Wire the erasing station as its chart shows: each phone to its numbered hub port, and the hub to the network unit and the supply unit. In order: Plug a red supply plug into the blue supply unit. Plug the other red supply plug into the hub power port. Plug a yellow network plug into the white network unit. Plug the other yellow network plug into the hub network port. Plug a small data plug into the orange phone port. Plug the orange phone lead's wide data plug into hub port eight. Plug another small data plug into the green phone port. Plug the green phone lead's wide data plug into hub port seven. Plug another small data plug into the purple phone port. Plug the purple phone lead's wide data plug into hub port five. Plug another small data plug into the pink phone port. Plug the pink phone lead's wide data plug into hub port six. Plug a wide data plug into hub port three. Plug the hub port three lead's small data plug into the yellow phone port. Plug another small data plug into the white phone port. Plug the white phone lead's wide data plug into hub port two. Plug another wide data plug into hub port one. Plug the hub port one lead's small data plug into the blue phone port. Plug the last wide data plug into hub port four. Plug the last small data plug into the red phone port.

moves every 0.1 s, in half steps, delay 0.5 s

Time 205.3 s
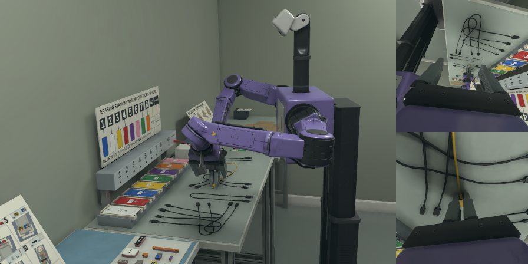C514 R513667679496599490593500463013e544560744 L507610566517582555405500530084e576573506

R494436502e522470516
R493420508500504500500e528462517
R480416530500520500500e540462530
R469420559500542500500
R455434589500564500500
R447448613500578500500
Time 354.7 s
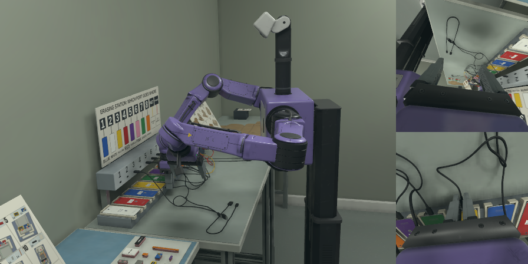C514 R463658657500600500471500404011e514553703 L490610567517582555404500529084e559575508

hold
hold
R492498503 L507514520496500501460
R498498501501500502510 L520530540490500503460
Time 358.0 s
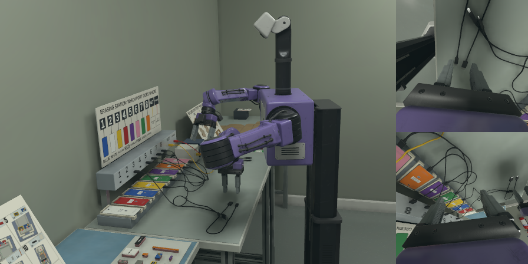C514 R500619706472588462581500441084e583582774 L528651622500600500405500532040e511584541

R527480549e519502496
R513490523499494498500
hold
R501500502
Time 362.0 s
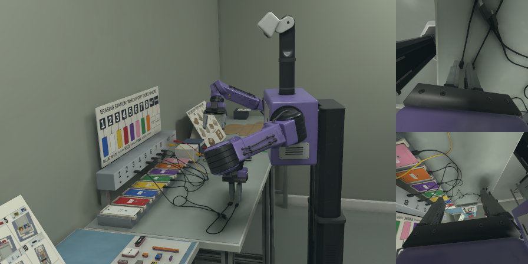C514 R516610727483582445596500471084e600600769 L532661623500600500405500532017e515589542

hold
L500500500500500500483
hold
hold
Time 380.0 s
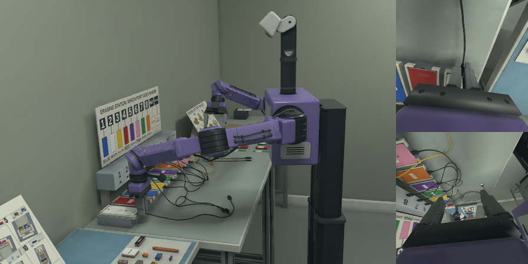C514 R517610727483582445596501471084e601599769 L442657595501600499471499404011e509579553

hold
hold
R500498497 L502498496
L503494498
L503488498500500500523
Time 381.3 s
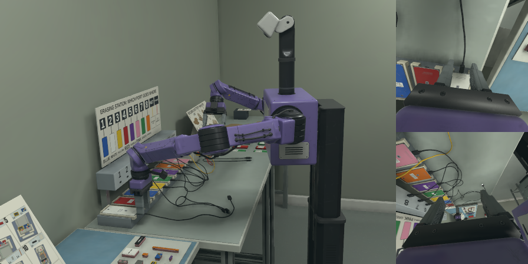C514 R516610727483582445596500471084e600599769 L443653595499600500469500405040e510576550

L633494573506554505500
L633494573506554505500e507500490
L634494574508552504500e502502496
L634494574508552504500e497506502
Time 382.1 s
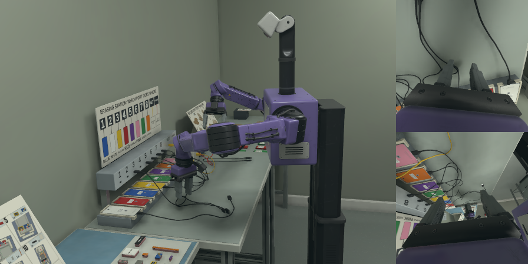C514 R516610727483582445596500471084e601599769 L483649617493599507424499435040e517572538

L623502567508548501500e470514550
L609514558507542500500e471520555
L575528539506530501500
L540538520
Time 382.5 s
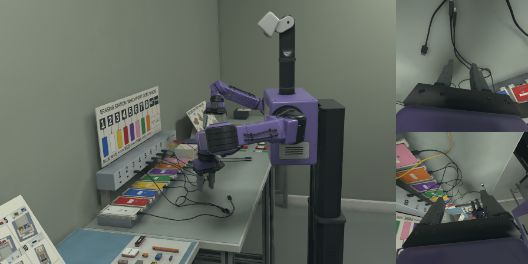C514 R516610727483582445596500471084e601599769 L504648629493599514408500460040e515573540

L513530508
hold
L500504500502500499500
hold
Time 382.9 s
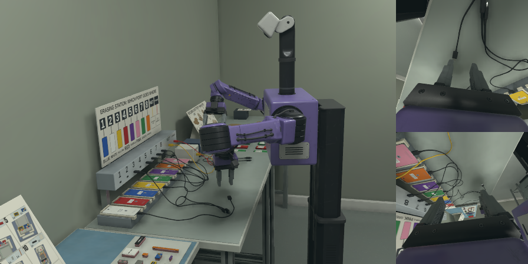C514 R516610727483582445596500471084e600599769 L524649640497598520401500486040e511574548

hold
hold
L500522503500498500492
L499544508
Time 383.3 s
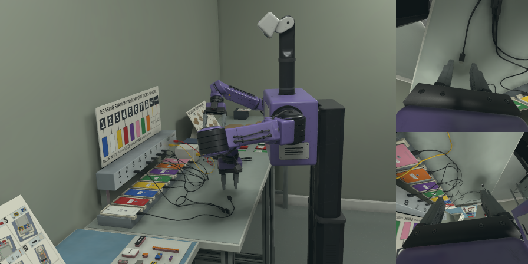C514 R516610727483582445596500471084e600599769 L527654641497598521400499490040e509578552

L500562510500496500500e496542518
L499562508e498542514
L500552503500498500500e502538509
L500538500
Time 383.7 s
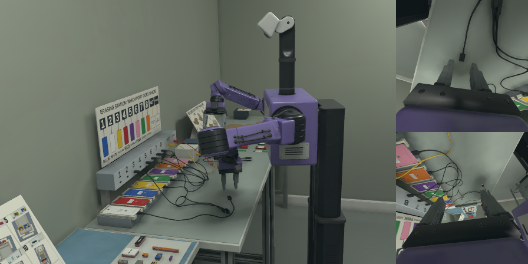C514 R516610727483582445596500471084e601599769 L527654641498598521400500490040e509578551

L500520500
hold
hold
L500500500500500500468
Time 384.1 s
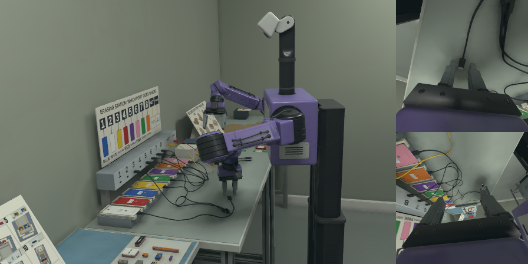C514 R516610727483582445596500471084e601599769 L527663643498598521401500488032e509583554

hold
hold
hold
hold
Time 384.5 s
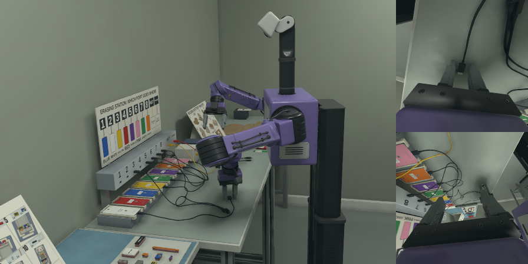C514 R516610727483582445596500471084e601599769 L527667643497598521401500488032e509587554

hold
L498482501
L496460501
L486432501500496500500e498456491
L470416497500490500500e502446483
L433420491500474500500e508450471
L396432481500458500500e515454466
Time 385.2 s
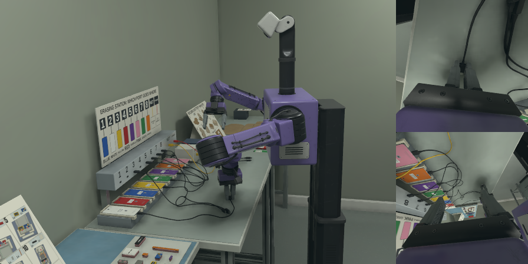C514 R516610727483582445596500471084e601599769 L527667643497598521401500488015e509587554

L364446473499444498500e516462465
L350452471500438500500e514466472
L344454470500434500500e510468483
L344454470498434501500e504472495
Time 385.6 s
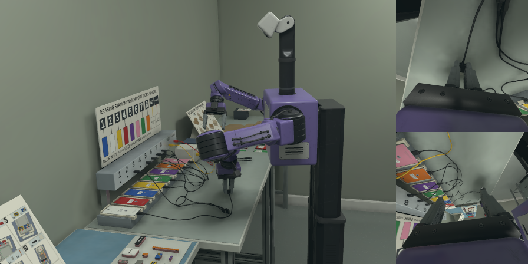C514 R516610727483582445596500471084e601599769 L525658643497598521401500486015e509581553

L346456469498434501500e499474506
L347456467498434501500e495478514
L347456467501434502500e493478520
L347456467501434502500e489480531
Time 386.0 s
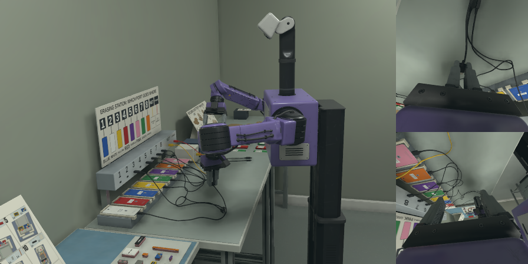C514 R516610727483582445596500471084e600600769 L506648639492598519408500460015e511574547

L350460471500438503500e484482545
L358466477498446501500e479490558
L372478489500460503500e477500565
L387490503500472503500e479510568
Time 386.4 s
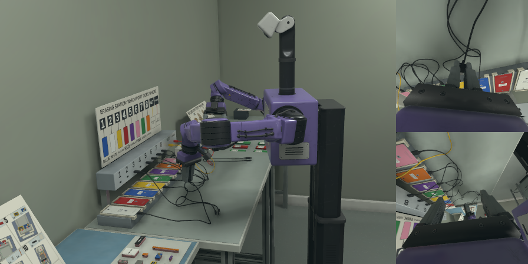C514 R516610727483582445596500471084e601599769 L480640634486598514430500429015e511569548

L406502511e479518571
L420510518e482522572
L436512518e487522562
L449510519
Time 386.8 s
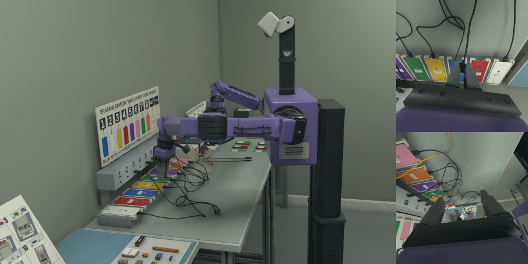C514 R516610727483582445596500471084e601599769 L455634629482598508459500409015e509567554

L462508513
L473504511
L479502508
L480500507
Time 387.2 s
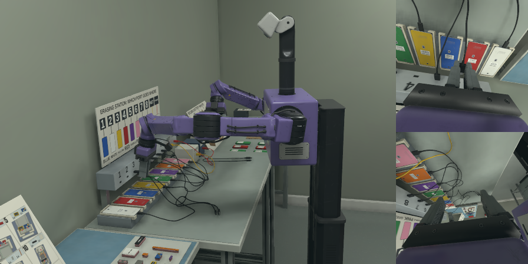C514 R516610727483582445596500471084e601599769 L438633630481598506471500404015e506569566

L479500506
L479500508
L478500507
L474498509
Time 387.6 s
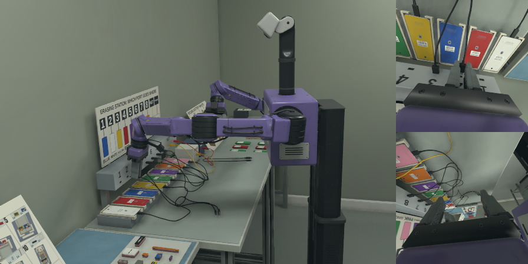C514 R516610727483582445596500471084e600600769 L431634632480598506471500404015e504571574

hold
hold
hold
hold
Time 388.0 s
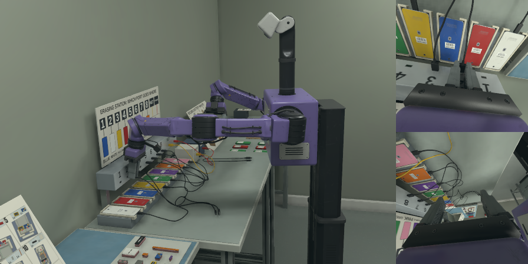C514 R516610727483582445596500471084e600600769 L428634633481598506471500404015e504573579

hold
L492498503
L498498501502500503511
hold
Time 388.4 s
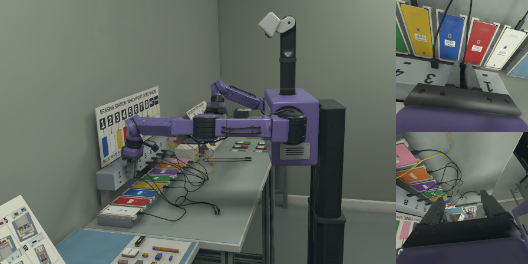C514 R516610727483582445596501471084e600600769 L426634634482598505471500404015e504574583

hold
hold
hold
L502496499
L502488499500500500514
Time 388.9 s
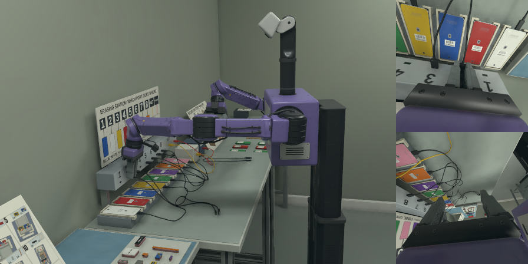C514 R516610727483582445596500471084e600600769 L426634634481598505471500404020e504573582

L510472497500502500500
L522460493500506500500
L560462483498520497500e506476425
L598474471498536494500e512478390
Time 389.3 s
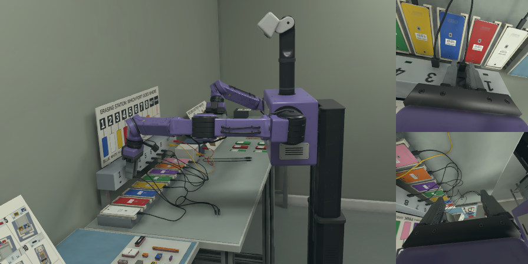C514 R516610727483582445596500471084e601600769 L426634634480598506471500404026e504573581

L629494468496550491500e521488376
L643514467496556491500e526492385
L647534472494558489500e526504405
L645546476493558490500e527514417
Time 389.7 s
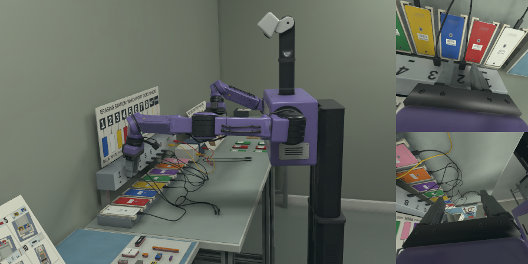C514 R516610727483582445596500471084e601600769 L427630634480598506470500405040e504571579

L644554479492558489500e525522431
L644556479492558489500e525520441
L644556479490558490500e525520446
L643556477491558492500e524522452
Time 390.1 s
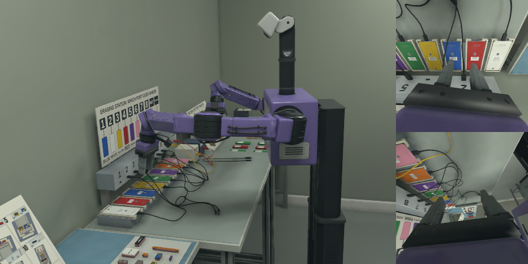C514 R516610727483582445596500471084e601599769 L442628630484598508452500412040e507568560

L643556477490558493500e519520463
L643558477490558493500e517522470
L640556479491556494500e515524474
L632552478492552496500e511526482
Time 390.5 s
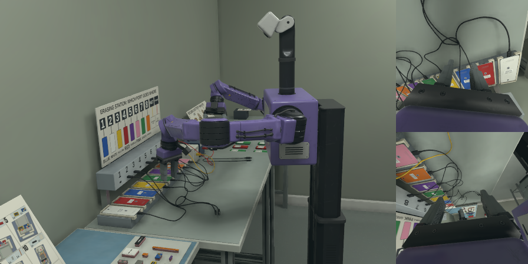C514 R516610727483582445596500471084e601599769 L468636626492599508423499436040e511570547

L607542482493536498500e509520488
L578530486496520498500e505514494
L545516493e503510498
L520508497
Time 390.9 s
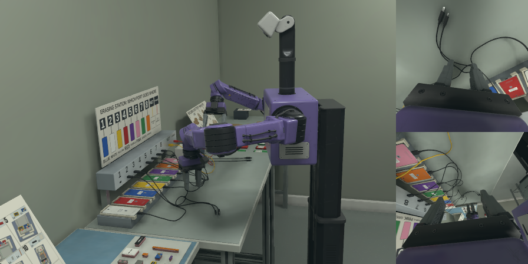C514 R516610727483582445596500471084e601599769 L492645622497600504407499464040e515573540

hold
hold
L500500500
hold
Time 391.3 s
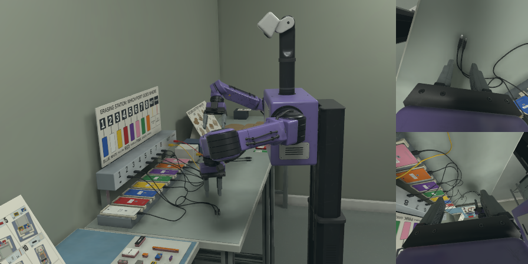C514 R516610727483582445596500471084e601599769 L511653619499600500401499487040e517577538

L501504502500500500473
L500514503
L501524504500498500500
L500530507500496500500
L502532509
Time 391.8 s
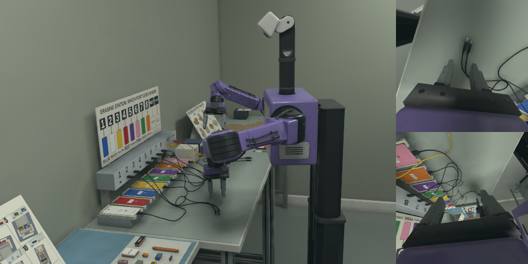C514 R516610727483582445596500471084e601599769 L513654618500600500401500488040e517578537

L500534507500496500500
L502534506
L501532502500498500500
L500528500
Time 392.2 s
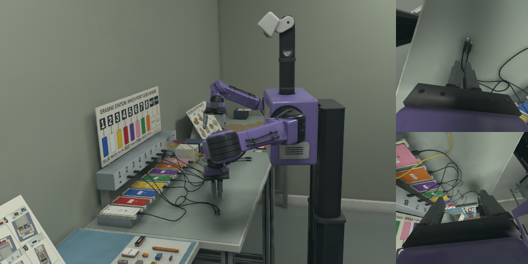C514 R516610727483582445596500471084e601599769 L513656619500600500401500487013e517579538

L500526500e501522502
L500522500e501520504
L500520500
L500514500
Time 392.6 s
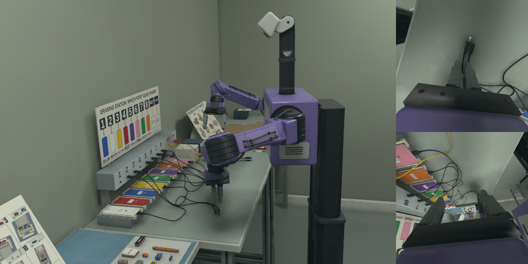C514 R516610727483582445596500471084e601599769 L513661620500600500401500485013e515581540

hold
hold
L500506500500500500487
hold
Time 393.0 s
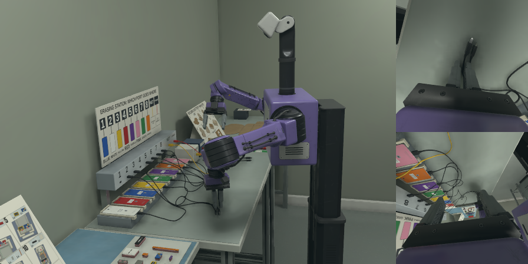C514 R516610727483582445596500471084e601599769 L513666620500600500401500485013e515584541

hold
hold
hold
L503504500500500497500
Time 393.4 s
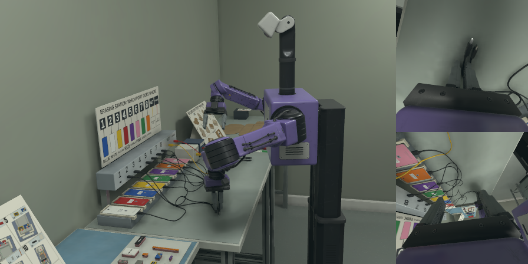C514 R516610727483582445596500471084e601599769 L513667620499600500401499485013e515585541

hold
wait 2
L506496498
L510484497
L522470496
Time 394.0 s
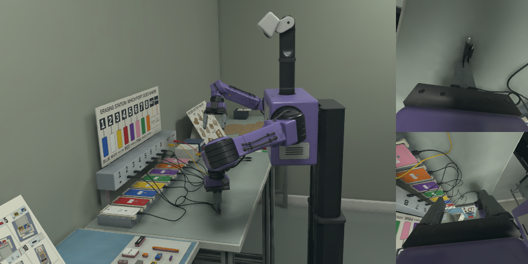C514 R516610727483582445596500471084e601599769 L513667620499600500401499485002e515585541

L533460497
L553458497e502478493
L566456501e500482500
L567444509497506500500e489470516
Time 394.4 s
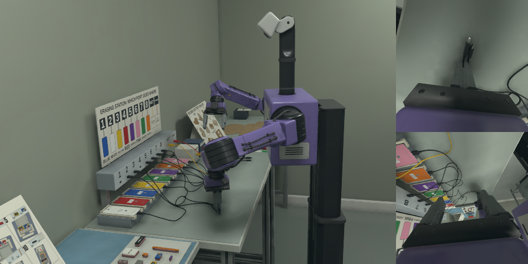C514 R516610727483582445596500471084e601599769 L513667620500600500401500485002e515585541

Re500502500 L557426519493514498500e478456534
L534406532489522498500e469434556
L511390542486530498500e469422566
L496382548484534499500e474414575
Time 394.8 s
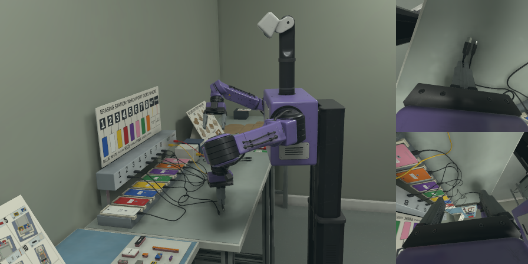C514 R516610727483582445596500471084e601599769 L518661620500600500401500485002e515581540

L489378548484534499500e484414578
L489378548483534500500e490412573
L488378547484536502500e500414573
L487378550482538503500e507414575
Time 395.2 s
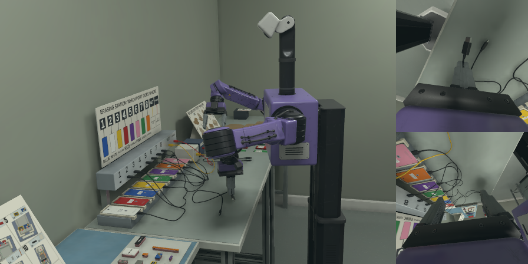C514 R516610727483582445596500471084e601599769 L528650622500600497400500490002e513575544

L484380552482540503500e514416575
L480380553481542504500e519420578
L478382554480546507500e525424576
L475382554480550510500e532428576
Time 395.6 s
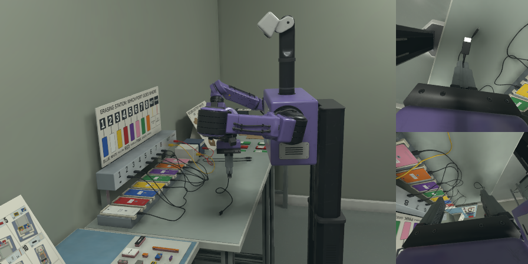C514 R516610727483582445596500471084e601599769 L526631630499599488400500510002e509561556

L474384555480554513500e537432575
L471384557478556514500e540438570
L469382559479558516500e541446567
L467384560482558519500
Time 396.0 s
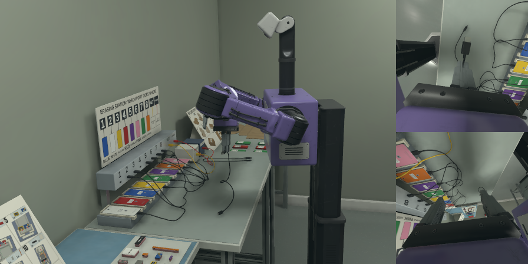C514 R516610727483582445596500471084e600599769 L524611638493598479405500532002e511547568

L469384559484556519500
L471386555487552520500e556448541
L475390549489546518500e559448531
L480396540490540517500e558450521
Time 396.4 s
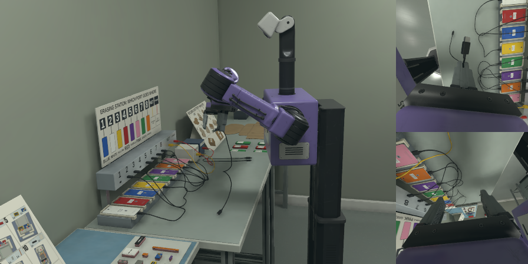C514 R516610727483582445596500471084e600599769 L520591648480594472419500558002e517535580

L484404532494532515500e549460515
L485410524495526514500e547464509
L487414520496522511500e542472509
L489416516496520511500
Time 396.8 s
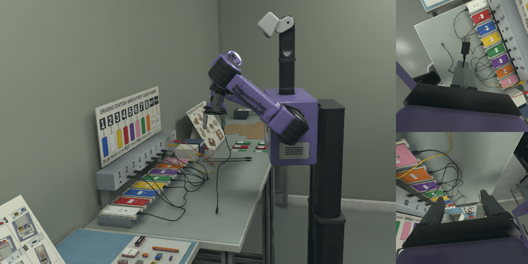C514 R516610727483582445596500471084e601599769 L514572657462588472441501581002e524527590

L489416516497520510500
L492418516497520510500e530484510
L492422516497518510500e528486511
L492434513499514508500
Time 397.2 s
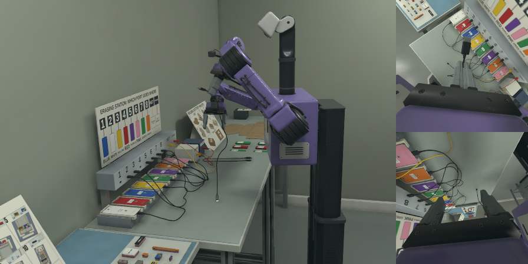C514 R516610727483582445596500471084e601599769 L511555664449583477459500591002e533520593

L493446510500512507500
L495468506
L497484502500504503500
hold
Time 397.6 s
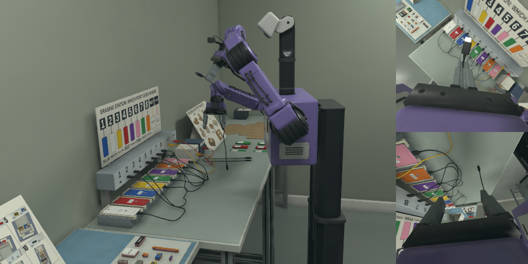C514 R516610727483582445596500471084e601599769 L510541666442579481470501595002e539517595

hold
hold
hold
hold
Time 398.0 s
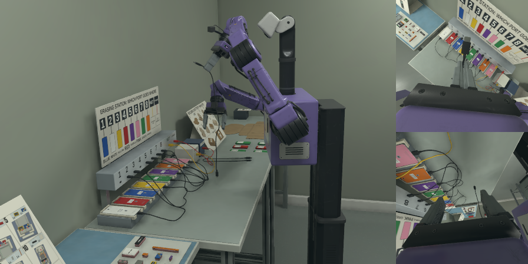C514 R516610727483582445596500471084e601599769 L509532668438577485477500597002e542515597

hold
hold
hold
hold
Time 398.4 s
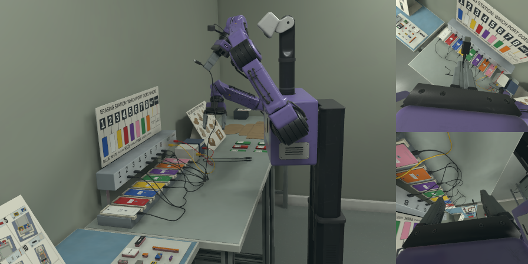C514 R516610727483582445596500471084e601599769 L508531669437577485478500597002e542515597

hold
hold
hold
hold
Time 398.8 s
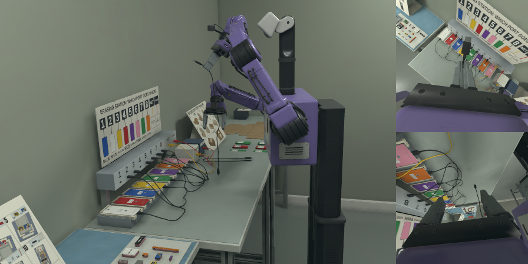C514 R516610727483582445596500471084e601599769 L508531669437577485478500597002e542515597

hold
hold
hold
hold
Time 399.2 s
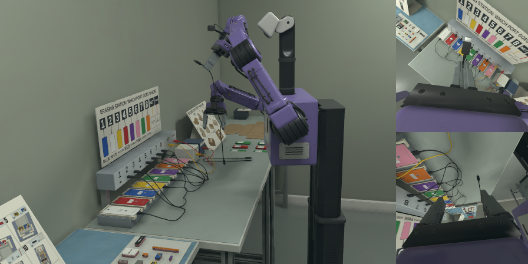C514 R516610727483582445596500471084e601599769 L508531669437577485478500597002e542515597

hold
hold
hold
hold
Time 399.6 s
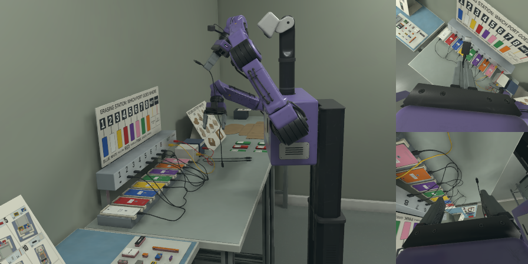C514 R516610727483582445596500471084e601599769 L508531669437577485478500597002e542515597

hold
hold
hold
hold
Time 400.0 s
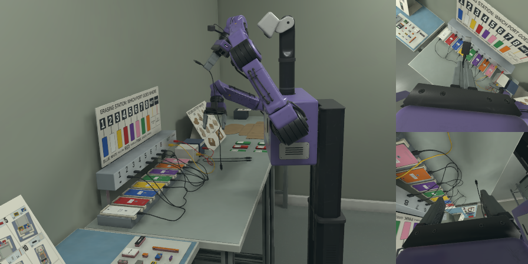C514 R516610727483582445596500471084e601599769 L508531669437577485478500597002e542515597

hold
hold
hold
hold
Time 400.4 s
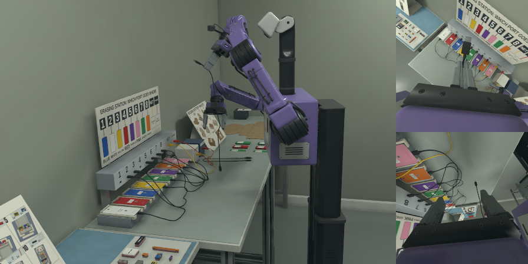C514 R516610727483582445596500471084e601599769 L508531669437577485478500597002e542515597

hold
hold
hold
hold
